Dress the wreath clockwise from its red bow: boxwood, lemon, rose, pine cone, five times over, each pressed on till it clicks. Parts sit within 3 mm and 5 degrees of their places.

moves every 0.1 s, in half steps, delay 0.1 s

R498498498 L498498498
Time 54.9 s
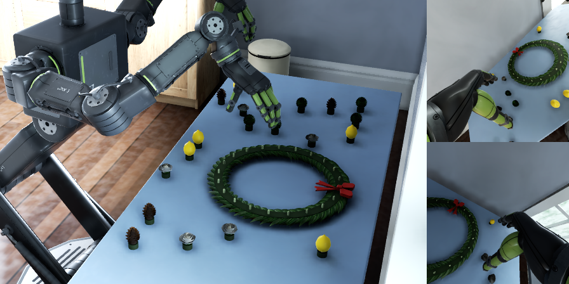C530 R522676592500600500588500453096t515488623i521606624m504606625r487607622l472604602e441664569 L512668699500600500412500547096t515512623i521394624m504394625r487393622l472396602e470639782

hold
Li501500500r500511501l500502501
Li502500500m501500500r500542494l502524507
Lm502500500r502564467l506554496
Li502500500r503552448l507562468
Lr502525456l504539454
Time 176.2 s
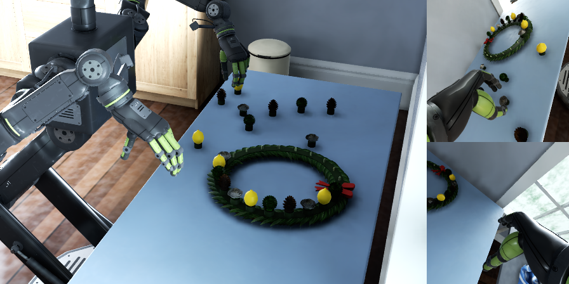C530 R468676538500600500595500469096t515488623i521606624m504606625r487607622l472604602e382668533 L514719735500600499446501584042t515482625i523425625m507425625r490460566l479461560e442654791

L473526574500508500500
L480532552500508500500
L488528530502506500500
L494522512502504502500
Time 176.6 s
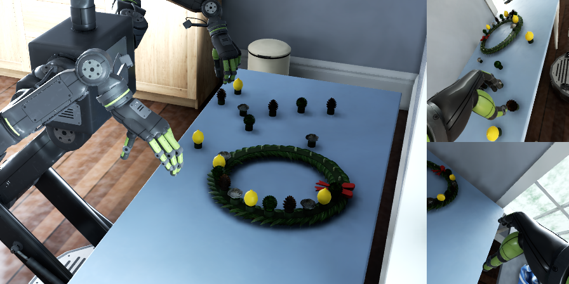C530 R468676538500600500595500469096t515488623i521606624m504606625r487607622l472604602e382668533 L508725750501600499450501587042t515482625i523425625m507425625r490460566l479461560e431654791

L500514504
hold
hold
hold
hold
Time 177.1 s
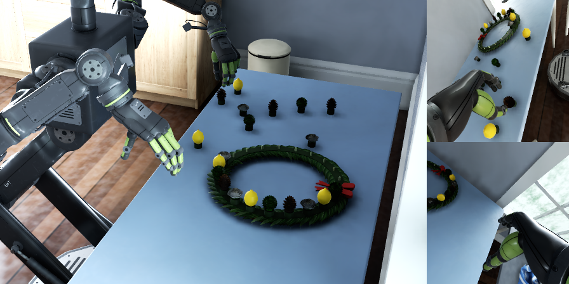C530 R468676538500600500595500469096t515488623i521606624m504606625r487607622l472604602e382668533 L508728751500600500451500587042t515482625i523425625m507425625r490460566l479461560e431654791

hold
L502500496
hold
L502498498
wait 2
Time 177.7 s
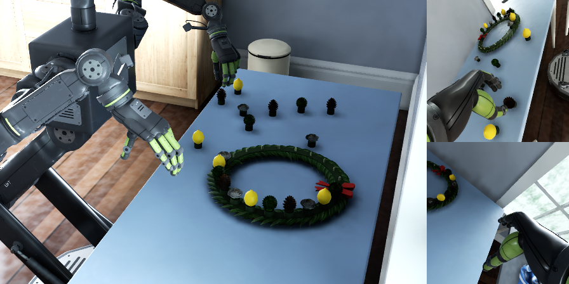C530 R468676538500600500595500469096t515488623i521606624m504606625r487607622l472604602e382668533 L508728751500600500451500587042t515482625i523425625m507425625r490460566l479461560e432654791

L502504502
L500512506
L500524506
L500534506t500499500i500499501m500499501
L502542504t501492499i500502500m500503500l500500499
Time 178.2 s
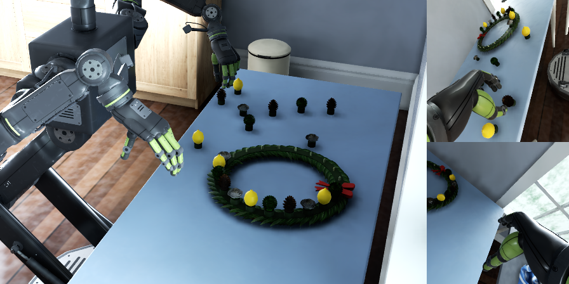C530 R468676538500600500595500469096t515488623i521606624m504606625r487607622l472604602e382668533 L508731752500600500451500587042t515482625i523425625m507425625r490460566l479461560e432655791

L502546500t500495499i500504500m500504500l500499500
L502536498t500495500i500505500m500505500l500499500
L502520500t499497500i500504500m500505500l500500501
L500508500i500504500m500505500
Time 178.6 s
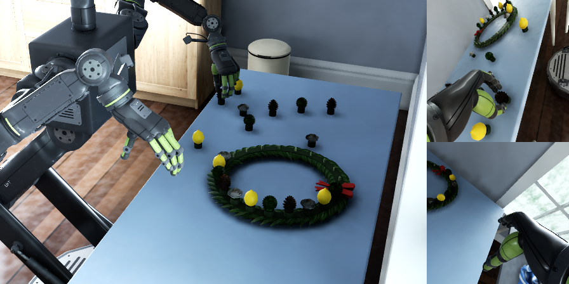C530 R468676538500600500595500469096t515488623i521606624m504606625r487607622l472604602e382668533 L508740752500600500452500587033t515476624i523428625m507428625r490460566l479460559e436657792

Lt500496500i500505500m500505500
Lt500501500i501500500m499500500
Lt501489498i500504499m500504499r500500499l500500498
Lt502478493i499509497m499509496r500500497
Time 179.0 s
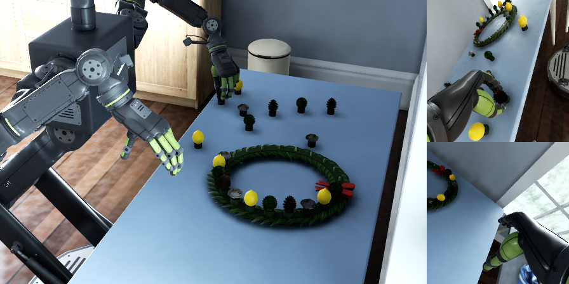C530 R468676538500600500595500469096t515488623i521606624m504606625r487607622l472604602e382668533 L508741752500600500452500587029t515476625i524431626m506432626r490460566l479461560e436657792

Lt503472490i498513496m500513495l501500497
L502488498t503474491i498513496r500500497l501499497
L502476498t503474491i498515496m500514495r500500497
L500466500r500500497l501500498
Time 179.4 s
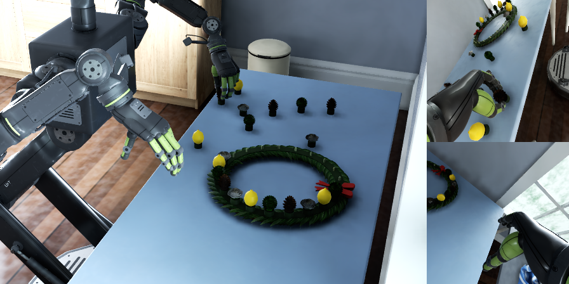C530 R468676538500600500595500469096t515488623i521606624m504606625r487607622l472604602e382668533 L508740752500600500452500587025t515472624i524431625m506432625r490460563l479461557e436657792

L500464500r500500497l500500498
L500476500
Lm499513495r500499497l500500498
L502498500
